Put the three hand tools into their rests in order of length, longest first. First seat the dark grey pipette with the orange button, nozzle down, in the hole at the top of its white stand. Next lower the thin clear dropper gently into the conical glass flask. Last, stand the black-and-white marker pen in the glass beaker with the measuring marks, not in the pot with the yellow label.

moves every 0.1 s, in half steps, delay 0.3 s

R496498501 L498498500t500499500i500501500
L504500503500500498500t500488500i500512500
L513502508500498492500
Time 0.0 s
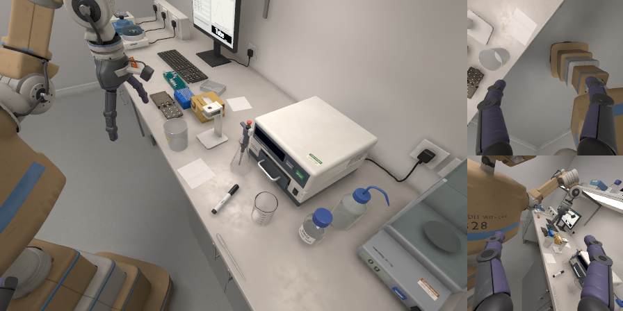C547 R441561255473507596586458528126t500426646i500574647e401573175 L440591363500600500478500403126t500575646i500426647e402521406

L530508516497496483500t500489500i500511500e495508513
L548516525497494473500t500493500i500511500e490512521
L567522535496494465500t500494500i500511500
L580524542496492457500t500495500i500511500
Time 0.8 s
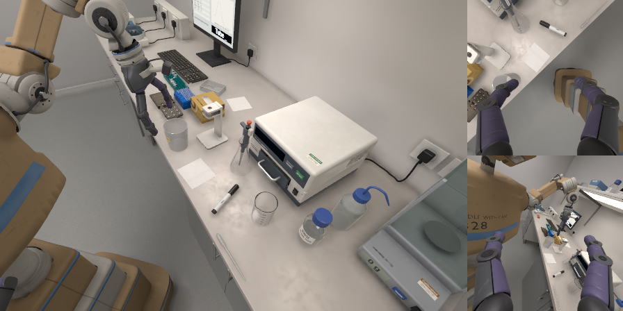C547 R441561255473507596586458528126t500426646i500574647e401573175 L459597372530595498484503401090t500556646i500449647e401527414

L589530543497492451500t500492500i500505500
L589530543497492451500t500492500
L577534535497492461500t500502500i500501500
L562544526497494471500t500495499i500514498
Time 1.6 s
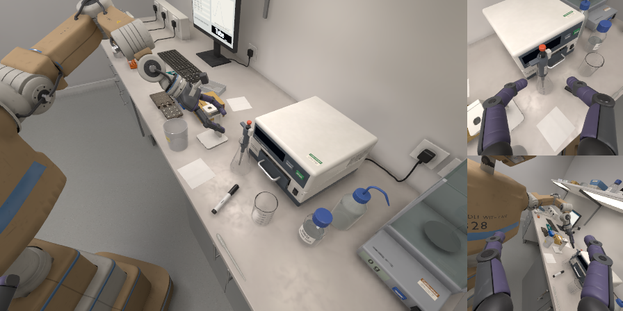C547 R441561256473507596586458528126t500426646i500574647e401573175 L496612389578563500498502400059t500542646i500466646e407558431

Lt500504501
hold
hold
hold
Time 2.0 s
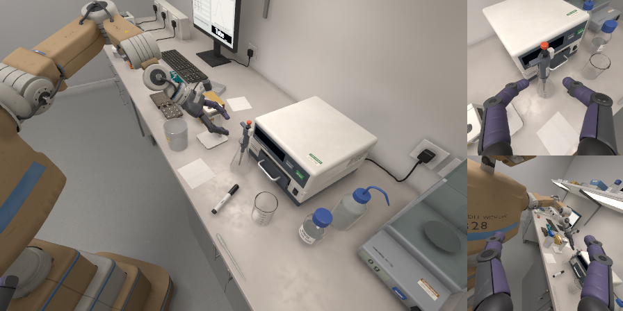C547 R441561256473507596586458528126t500426646i500574647e401573175 L498616389579561500498503400056t500537646i500464646e409562431

hold
L494494499
L494492499
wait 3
L504502501502500500500t500495500i500505500
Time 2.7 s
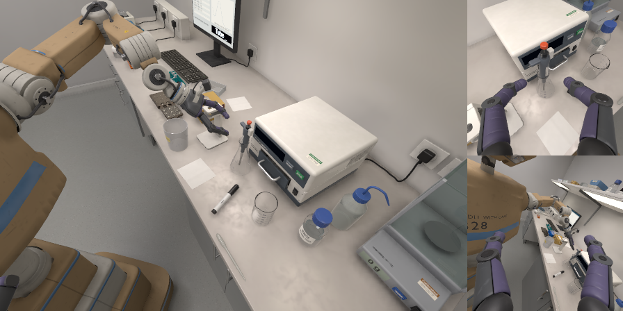C547 R441561256473507596586458528126t500426646i500574647e401573175 L498615389579561500498503400060t500539646i500462646e408562431

L514508501
L529518499504500501500t500495500
L539524499508500501500t500495500i500505500
L539524499t500499500i500501500
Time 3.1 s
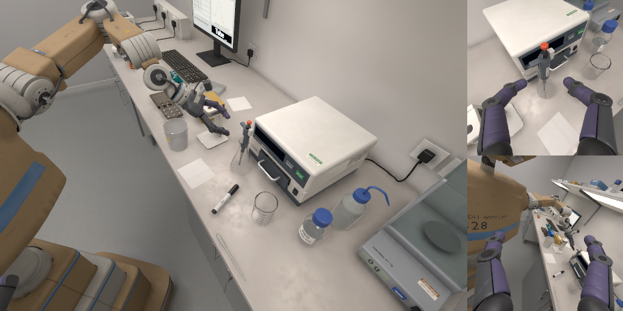C547 R441561256473507596586458528126t500426646i500574647e401573175 L499616389579561501498503400056t500536646i500464646e409561431

L533522500504500499500t500492498i500511498
L526518501t500498500i500503500
L524518501t500491498i500512498
L520514500t500502501i500498501
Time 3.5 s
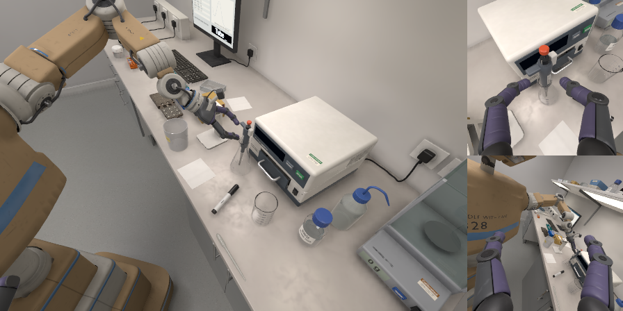C547 R441561256473507596586458528126t500426646i500574647e401573175 L508622389578562503499507400047t500532646i500468646e416556426

L514510499500502500500i500497501
L506504499
hold
hold
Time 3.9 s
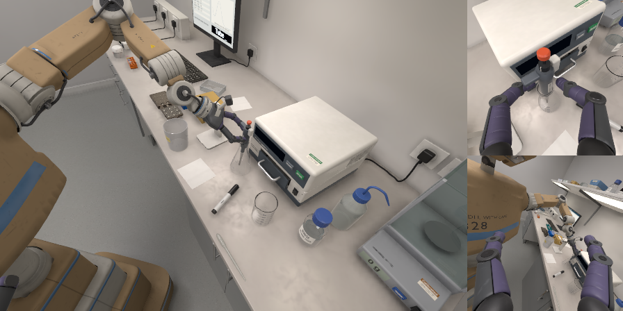C547 R441561256473507596586458528126t500426646i500574647e401573175 L513626390579562504499508400035t500527645i500475646e422555422

hold
Lt500495500i500505500
hold
Lt500495500
Lt500495500i500505500
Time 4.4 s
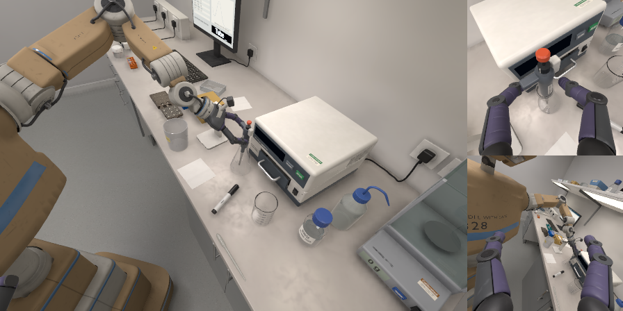C547 R441561256473507596586458528126t500426646i500574647e401573175 L514627390579562503498508400042t500530646i500471646e422555422

Lt500495500i500505500
Lt500495500
Lt500495500i500505500
Lt500495500i500505500
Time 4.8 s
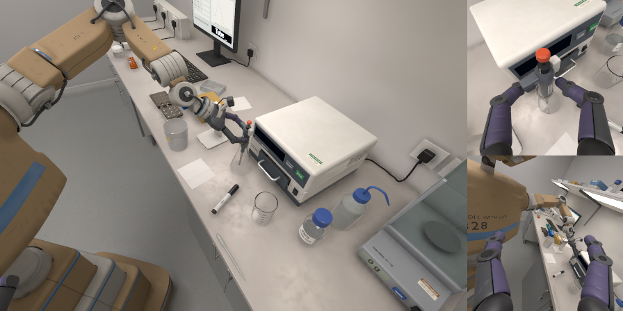C547 R441561256473507596586458528126t500426646i500574647e401573175 L514627390579562503498508400031t500524646i500476646e422555422

Lt500499500i500501500
Lt500490496i500516494
Lt500480490i500530485
Lt500473486i500539478
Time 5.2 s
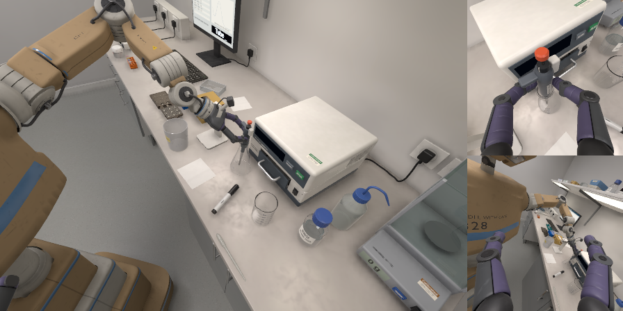C547 R441561256473507596586458528126t500426646i500574647e401573175 L514627390579562503498508400022t500519646i500480647e422555422

hold
Lt500474487
hold
hold
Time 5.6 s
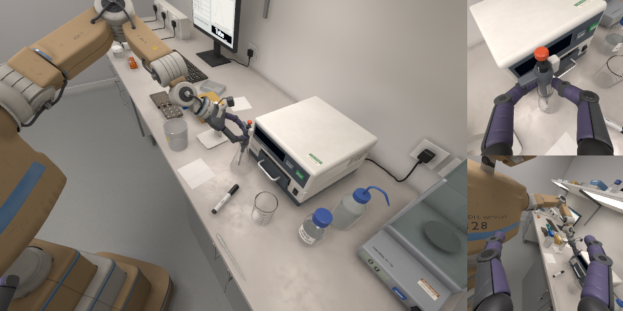C547 R441561256473507596586458528126t500426646i500574647e401573175 L514627390579562503498508400018t500517645i500482646e422556422

L498486498
L498472498
L499460496
L499448496e495480495
L501430494e496474491
L501418492
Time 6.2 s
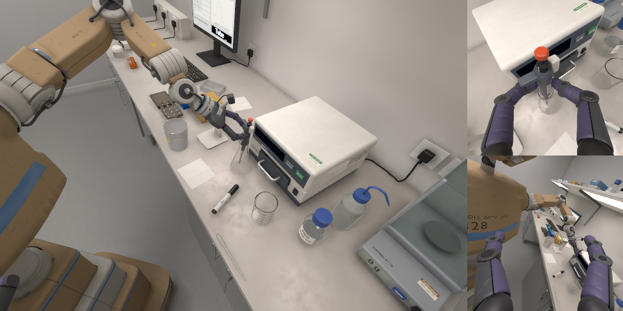C547 R441561256473507596586458528126t500426646i500574647e401573175 L514624390579562503498508400018t500517645i500482646e422554422

L504406491
L503398493
L496396497
L488404508502496498500
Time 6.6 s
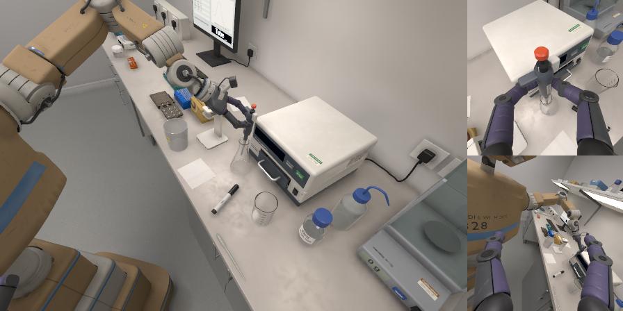C547 R441561256473507596586458528126t500426646i500574647e401573175 L515609388579562503498508400018t500517645i500482646e420549421

L465432534507492495500
L442464560509490494500e454520538
L433476575507490493500
L432480579503490494500
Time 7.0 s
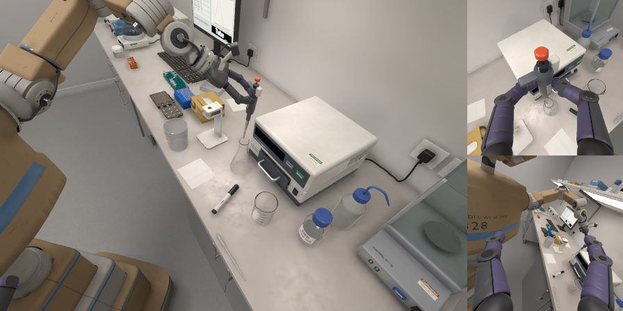C547 R441561256473507596586458528126t500426646i500574647e401573175 L514588390579561505500509400018t500517645i500482646e415539418

L433482575498492498500
L438482570496494499500e462576540
L451486554496498499500e479570527
L462490538496500499500e489552514
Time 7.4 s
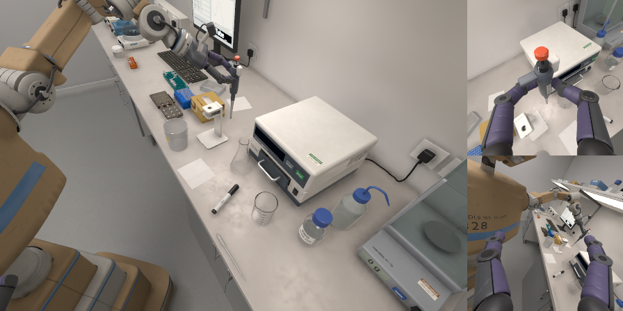C547 R441561256473507596586458528126t500426646i500574647e401573175 L500583406581557513507512401018t500517645i500482646e403548428

L468492531496500499500e476526510
L468492531496500501500e464506507
L468490531496500501500e450492507
L462490538494502499500e426484504
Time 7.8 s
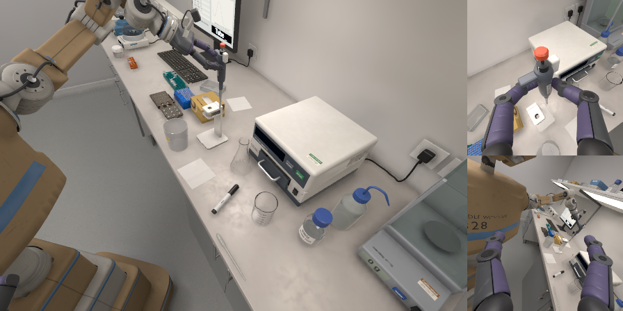C547 R441561256473507596586458528126t500426646i500574647e401573175 L491581416582557511507508401018t500517645i500482646e398565435

L457492547490506498500e413484500
L465500534492506499500
L481510515496502499500
L496510501
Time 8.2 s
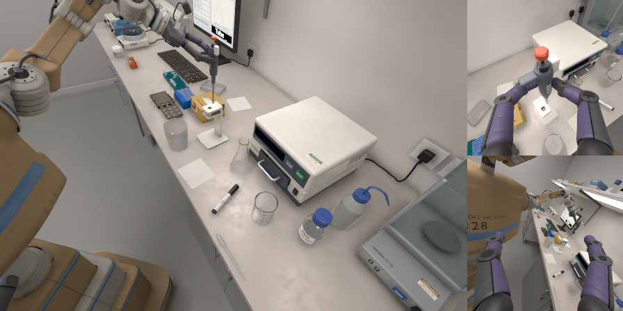C547 R441561256473507596586458528126t500426646i500574647e401573175 L483579426582557506505502400018t500517645i500482646e380562436

L498502498
hold
hold
L496504501500500498500
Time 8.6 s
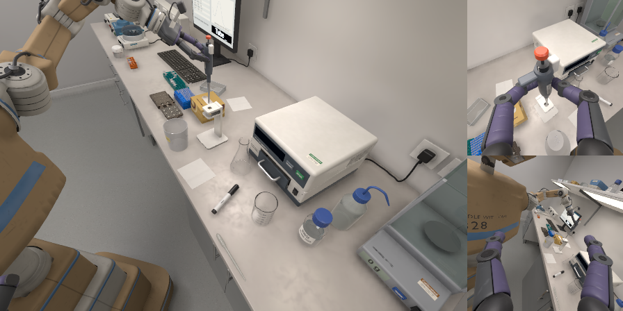C547 R441561256473507596586458528126t500426646i500574647e401573175 L481581428582557504504501400018t500517645i500482646e376563436

L498516502
L498526502
L496536499
L496542499
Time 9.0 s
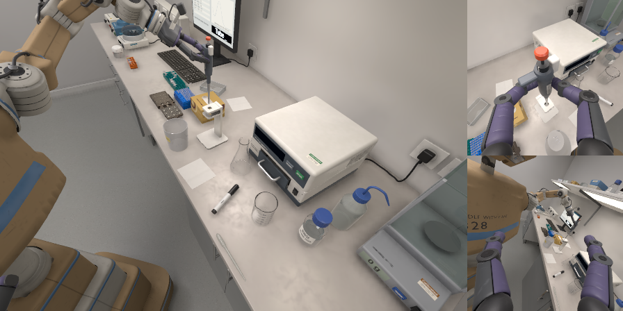C547 R441561256473507596586458528126t500426646i500574647e401573175 L481583428583556504505501400018t500517645i500482646e374564436

L496546499
L496546497
L496544497
L496534499
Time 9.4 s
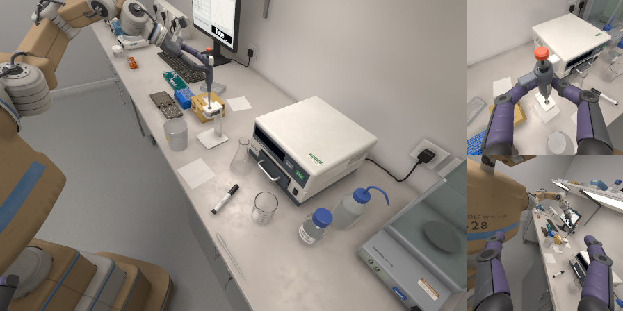C547 R441561256473507596586458528126t500426646i500574647e401573175 L481592429583556504505501400018t500517645i500482646e372566436

L496522497
L496510497
hold
L496496499
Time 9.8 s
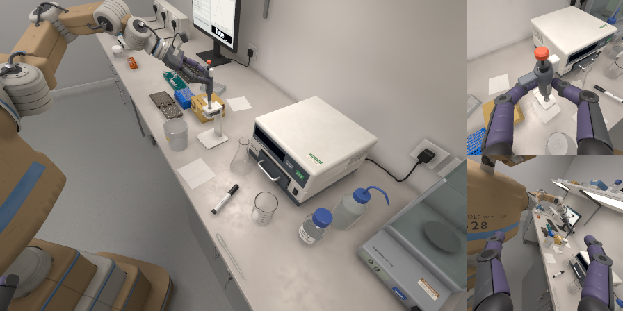C547 R441561256473507596586458528126t500426646i500574647e401573175 L481601429583556504504501400018t500517645i500482646e369568436

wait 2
L498502498
L498506498
L496506497
L496506499
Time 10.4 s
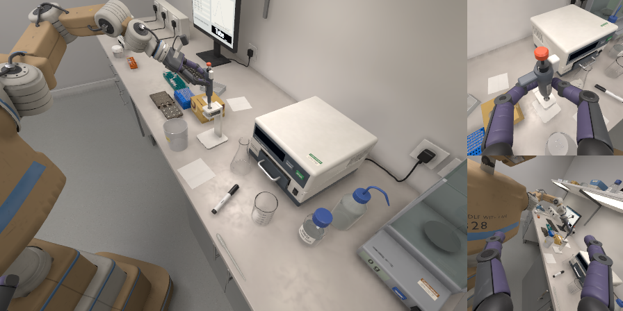C547 R441561256473507596586458528126t500426646i500574647e401573175 L481602429583556504504501400018t500517645i500482646e369568436

L496508499
L496508499
L496508497
L496508497e500510502
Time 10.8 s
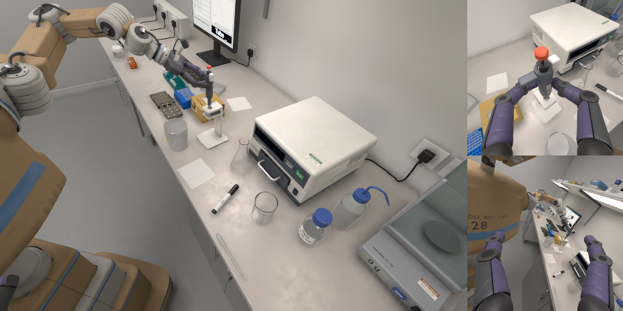C547 R441561256473507596586458528126t500426646i500574647e401573175 L481605429583556504504501400018t500517645i500482646e369568436

L496508497
L498506498
L498506500
L496508499
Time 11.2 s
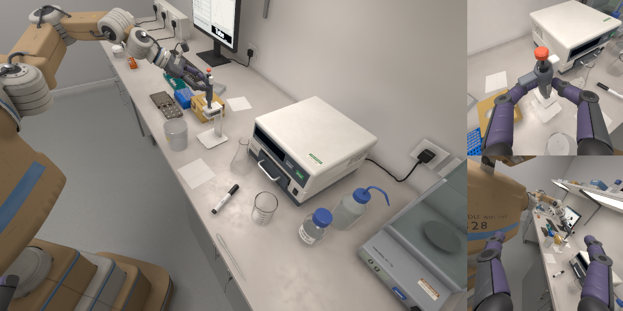C547 R441561256473507596586458528126t500426646i500574647e401573175 L481607429583556504504501400018t500517645i500482646e368569436

L496508499
L496506497
L496508497
L496508497
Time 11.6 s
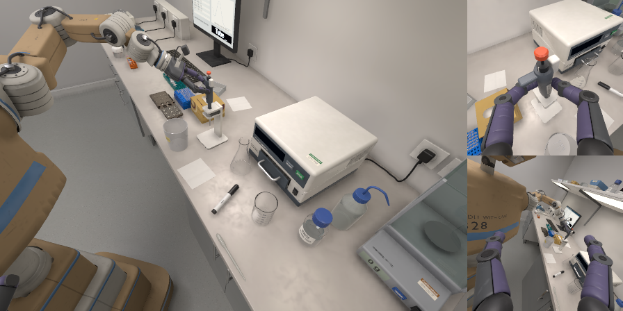C547 R441561256473507596586458528126t500426646i500574647e401573175 L481610429583556504504501400018t500517645i500482646e368570436

L498506500
L496508499
L496508497
L498506498
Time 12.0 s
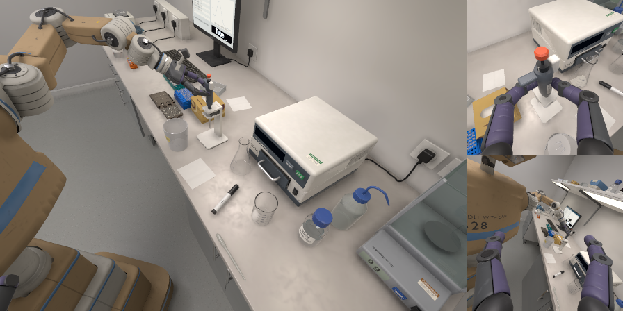C547 R441561256473507596586458528126t500426646i500574647e401573175 L481612429583556504504501400018t500517645i500482646e368570436

L498508500i500538478
L496508499
L496508499
L496508497
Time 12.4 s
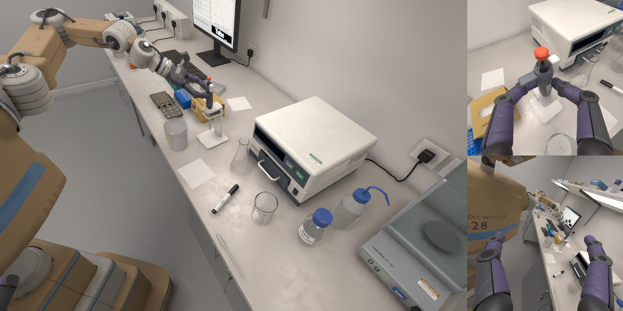C547 R441561256473507596586458528126t500426646i500574647e401573175 L481615429583556504504501400018t500517645i500482646e368571436

L496496499
hold
hold
hold
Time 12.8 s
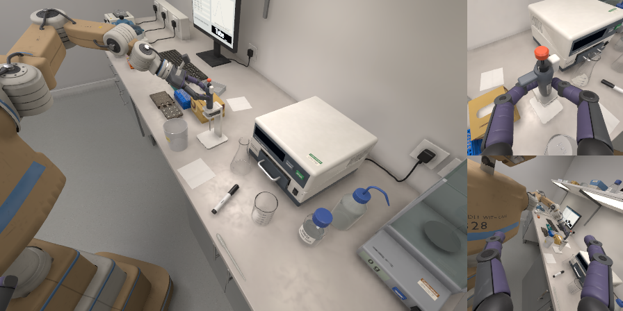C547 R441561256473507596586458528126t500426646i500574647e401573175 L481616429583556504504501400018t500517645i500482646e368571436

L496496497
hold
Lt500482492i500528486
Lt500495498i500509497
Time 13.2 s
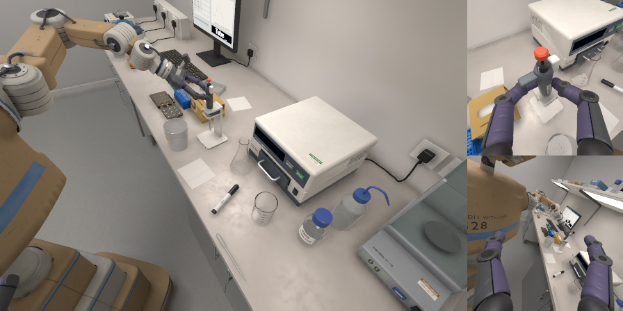C547 R441561256473507596586458528126t500426646i500574647e401573175 L481616429583556504504500400018t500517645i500482646e368571436

Lt500501500i500499500
Lt500503500i500497500
Lt500505500i500495500
Lt500517500i500484500
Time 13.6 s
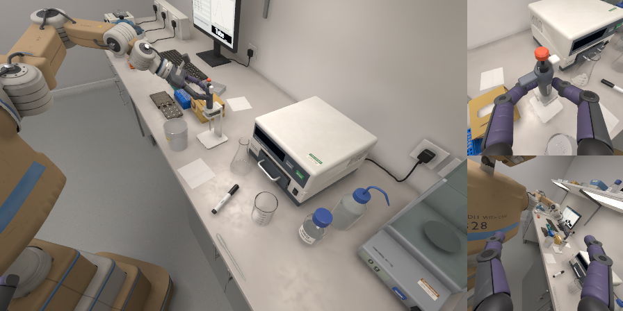C547 R441561256473507596586458528126t500426646i500574647e401573175 L481616429583556504504501400020t500518646i500481646e368571436

Lt500515500i500486500
Lt500510500i500490500
Li500497500
hold
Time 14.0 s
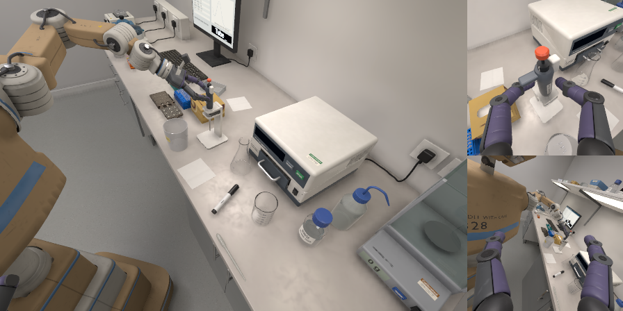C547 R441561256473507596586458528126t500426646i500574647e401573175 L481616429583556504504501400040t500529646i500472647e368571436

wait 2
L488490498
L476482498
L456470496
L442462493498500500500t500494500i500506500
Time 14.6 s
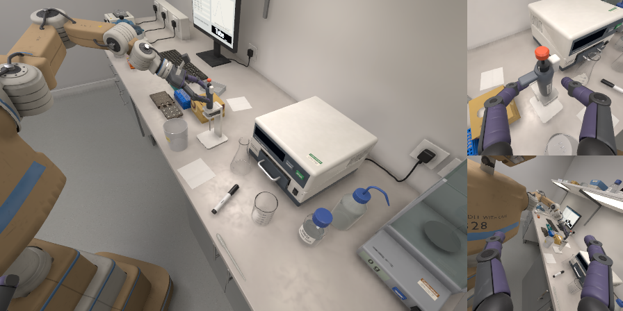C547 R441561256473507596586458528126t500426646i500574647e401573175 L480616429583556504504501400052t500535646i500466646e368571436

L440464474486494501500t500488500i500512500
L450474450471488505500i500512500
L480498431455484510500t500494499i500510498
L511522419447480512500t500497500i500503500
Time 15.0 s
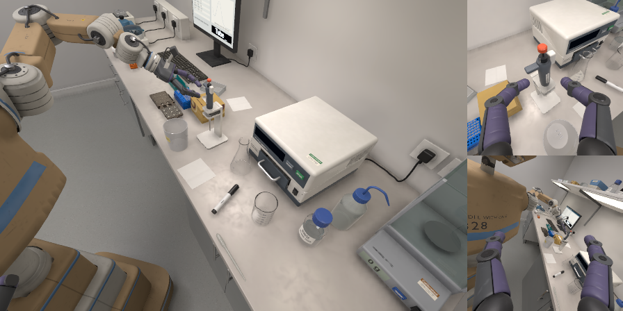C547 R441561256473507596586458528126t500426646i500574647e401573175 L471610427583556504505499400047t500532646i500468647e359569433

L525532413444476514500t500491498i500512497
L525532413446476516500t500499501i500500501e579506521
L520530414446476518500t500493498i500511497e582514518
L520528414448474519500t500504501i500495501
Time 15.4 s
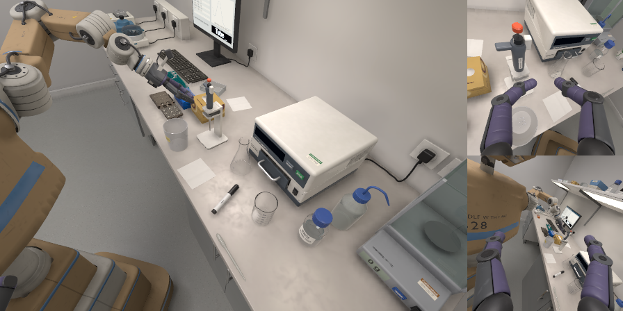C547 R441561256473507596586458528126t500426646i500574647e401573175 L469612411579562495520466408027t500522645i500479646e360566433

L521530412449472521500i500495501
L523530413451470523500i500493502
L524530415450470525500
L522532415452470528500
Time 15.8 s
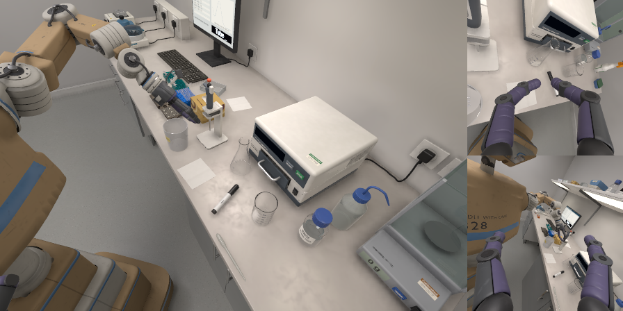C547 R441561256473507596586458528126t500426646i500574647e401573175 L474619392572567483542438434018t500519645i500484645e378568437

L522532415456470530500
L523530413455468532500
L523530413457466533500
L522530417461468533500
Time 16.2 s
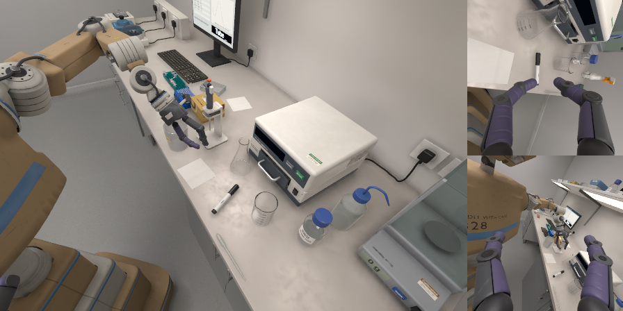C547 R441561256473507596586458528126t500426646i500574647e401573175 L480627374563573473567432470026t500522646i500479646e399574436

L523530413462466538500
L522530415466466538500
L522530415468466539500e571526436
L522532417470466539500
